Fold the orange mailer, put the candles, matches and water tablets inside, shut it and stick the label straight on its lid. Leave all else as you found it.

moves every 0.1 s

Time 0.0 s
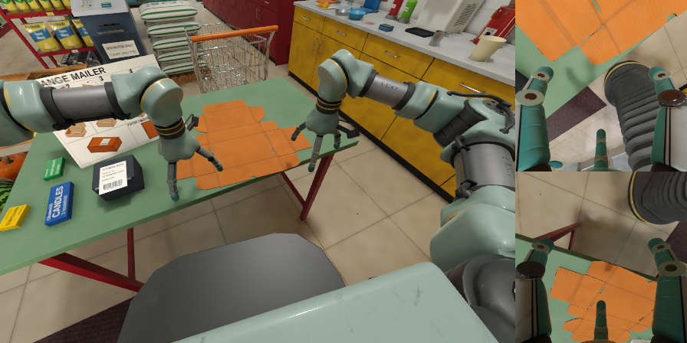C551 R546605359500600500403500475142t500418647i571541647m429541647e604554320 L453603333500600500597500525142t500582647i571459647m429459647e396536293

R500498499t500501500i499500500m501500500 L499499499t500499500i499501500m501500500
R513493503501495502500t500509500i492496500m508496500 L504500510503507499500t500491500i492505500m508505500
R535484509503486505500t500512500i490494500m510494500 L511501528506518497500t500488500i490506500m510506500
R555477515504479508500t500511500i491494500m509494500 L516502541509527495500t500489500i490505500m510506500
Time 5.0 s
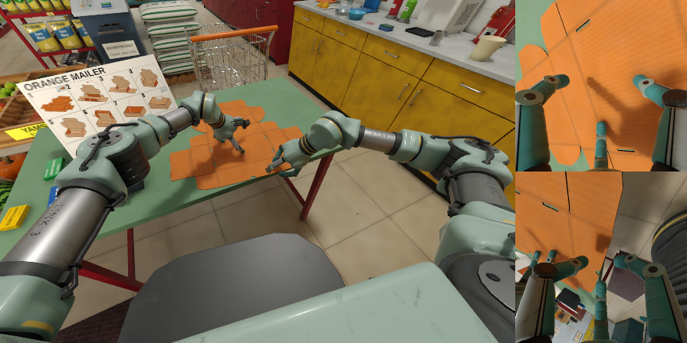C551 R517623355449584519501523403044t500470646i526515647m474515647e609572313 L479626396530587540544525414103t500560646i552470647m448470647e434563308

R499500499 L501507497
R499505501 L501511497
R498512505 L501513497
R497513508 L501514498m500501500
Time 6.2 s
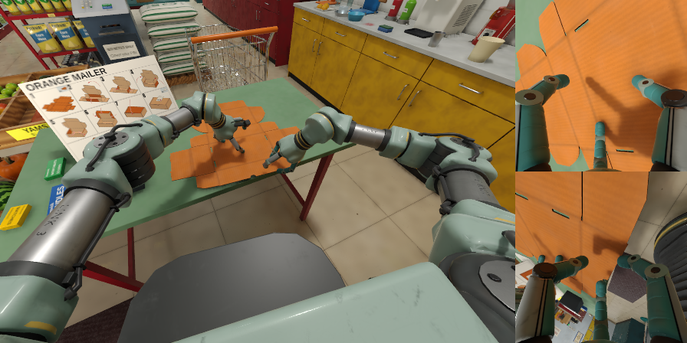C550 R514624363450584519501523403048t500470646i529520648m474515647e605573317 L479626397529587539544524414103t500558647i552470647m449468646e437563309

R492477507i497493498 L501514498m499506501
R488477510i495491498 Lt500505500m498506501
R485478514501501500500i492489497 Lm498507501
R482484519501509499500i488487496 Lt500506500
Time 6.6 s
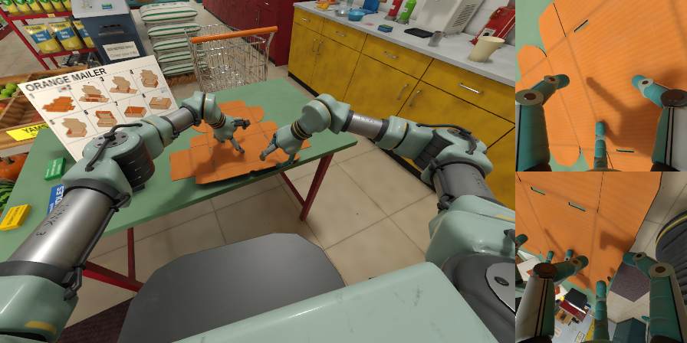C550 R511617366450585519500522402054t500470646i537524649m474515647e602570320 L478626397529587540544525414102t500558647i552470647m448469647e436563309

R480490523500518497500i484484495
R479494525499527495500i482482495 Lt500508500m499507501
R479494526500531494500i478480494 Lt500510500
R477494527501533494500i474480493 Lt500509500i499500500m500507501
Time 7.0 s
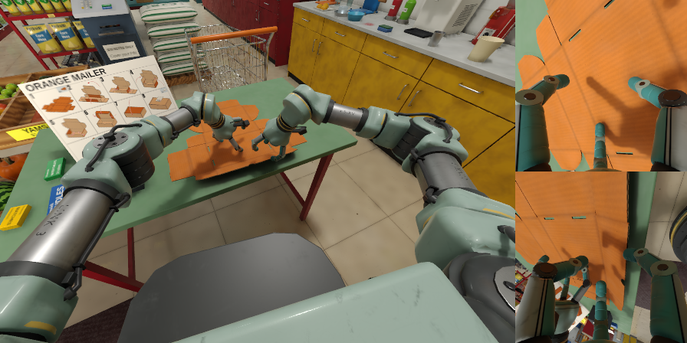C550 R506615374466589530469520407056t500470646i543519648m474515647e591568327 L478626398529587541544526414101t500552647i552470647m446466647e436564309

R478495527501532495500i470481492 Lt500503500i494503500m506507501
R483498520502522497500i467481491 Lt500499500i490506500m511509501
R490501512i469486491 Li490506500m512511501
Ri475495494 Lt500506501i496502500m508511501
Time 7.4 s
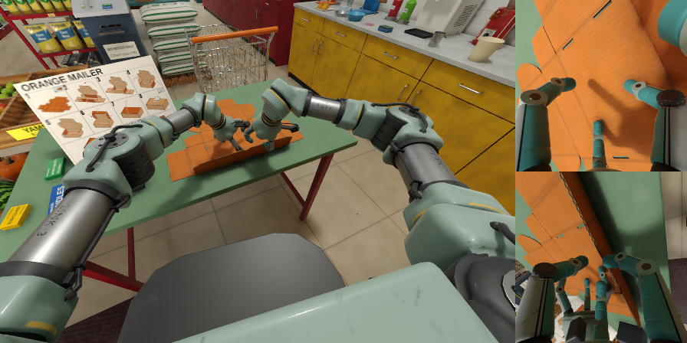C550 R503614380480591537448522417036t500470646i517498640m474515647e580565332 L479627397529587540544526414084t500546646i542476647m455467647e437564309

Ri486502498 Lt500509501i502499500m502508500
Ri495505501 Lt500510501i505497500m498505500
R499499500501500501500i500507503 Lt500511501i505497500m496504501
R500504498501500500500t500505500i503509505m504497500 Li504498500
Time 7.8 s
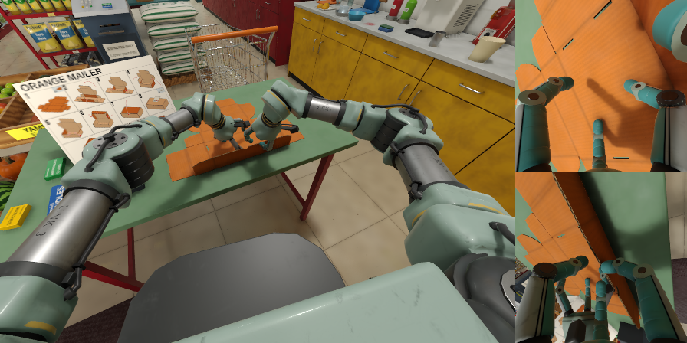C550 R502614380479590538448523418033t500470646i512503642m474515647e580565332 L479627397530587540544525414087t500546646i547473647m455468646e436564309

R502513493502498498500i506508505 Lt500512501i503498500m495503501
R504520488505502495500t500505500i505505504m505498500 Li503499500
R503518482507512493500t500501500i501501501m502499499e492498503 Li502499500
R496512480507517493500t500505498i492495497m508496497e479487509 Lt500513501
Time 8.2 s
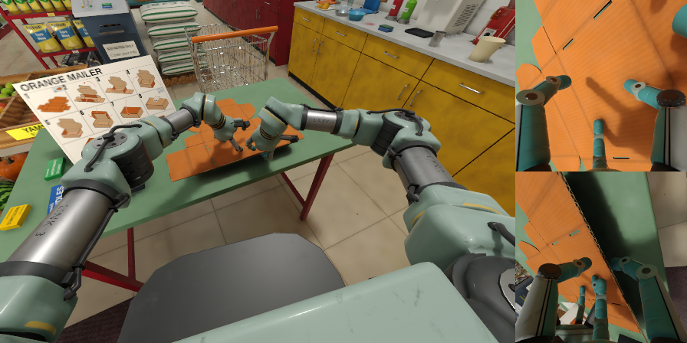C550 R504620375487589545444531423031t500475646i519511646m479512646e580567331 L479627397529587540543525414089t500546646i549472647m455469646e436564309

R483504482505513496500t500510495i485491492m513492493e471479512 Lm494502501
R472501485t500510496i485491492m513492494e465478512 Li501499500
R467499487t500497502i507505502m496503503e466479510
R472499489i512509505m491506505e468481508
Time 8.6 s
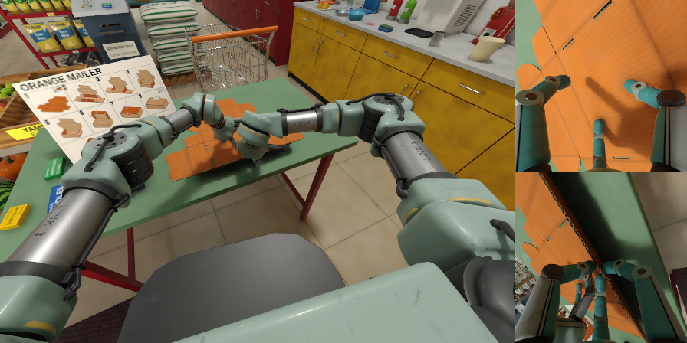C550 R496621370493587548439535429012t500483643i511505643m489506642e569559336 L479627397529587540544525414090t500546646i550471647m455469647e436564309

R483499493i513510505m490507505 Lm494502500
Ri508506503m496502502
Ri502502501
Ri498498499
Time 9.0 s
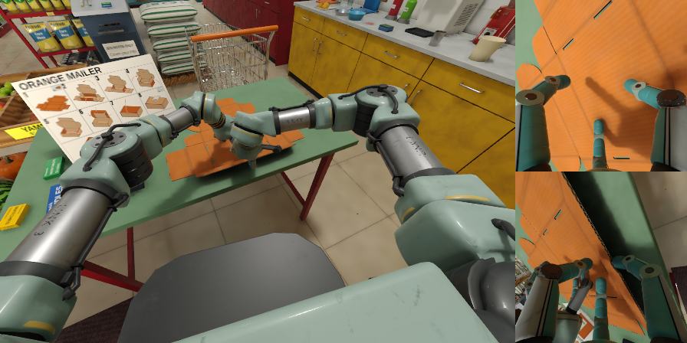C550 R492620369493587548439535429033t500477646i524514648m480512647e564555336 L479626397530587540543525414090t500546646i550471647m455469646e436563309

Ri496497499
Ri496497499
Ri496497499
R501500501
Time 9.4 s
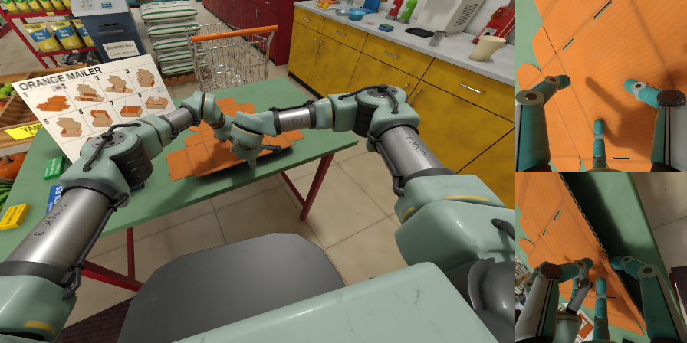C550 R492620369493587548439534429031t500477646i521512647m480511647e565555337 L479626397530587540543525414090t500546646i550471647m455469646e436563309

Ri497498499
hold
Ri497498499
hold
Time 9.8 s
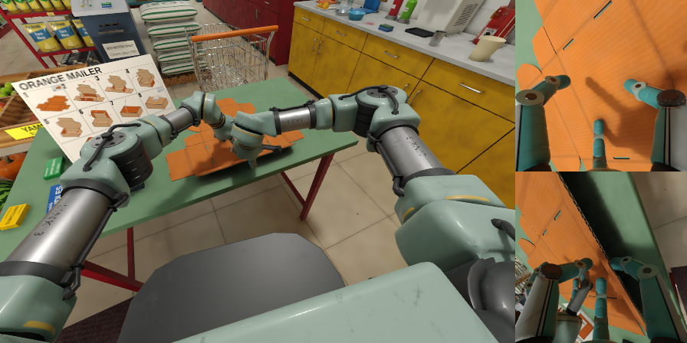C550 R492621369493587548439534429030t500477646i520512647m480511647e565555336 L479626397530587540543525414090t500546646i550471647m455469646e436563309

hold
R502503497i497498499
R503505495
R503505495i498498499
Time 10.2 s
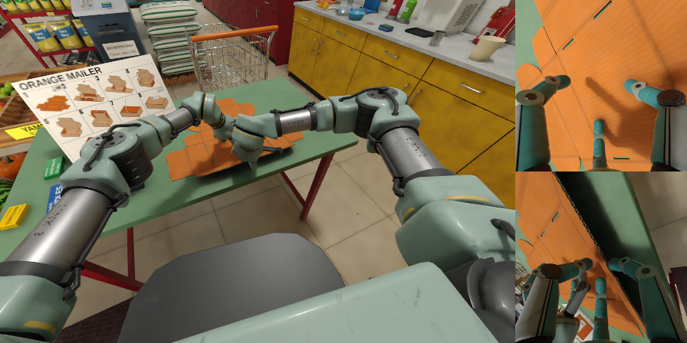C550 R493622368493587548439534429029t500477646i518510646m480511647e565556336 L479626397530587540543525414090t500546646i550471647m455469646e436563309

Ri501500500
Ri502501500
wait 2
R500500499t500504501i496498501m505497500
Ri496498501
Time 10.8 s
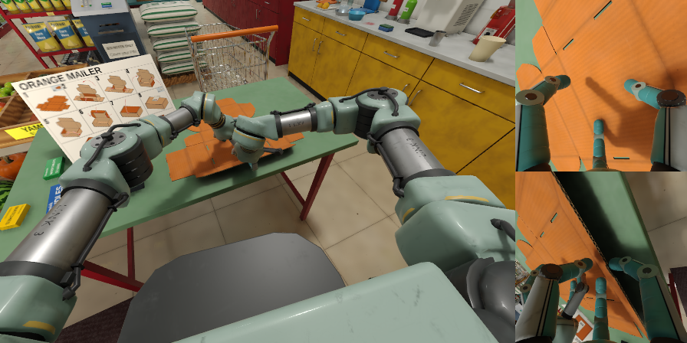C550 R493622367493587548439534429029t500477646i519511646m480511647e566556336 L479626397530587540543525414090t500546646i550471647m455469646e436563309

R501500498t500505500i496498500m505497500
Rt500506500i495497500m505497500
R501500499t500506500i495497500m505497500
Rt500505500i495497500m505497500
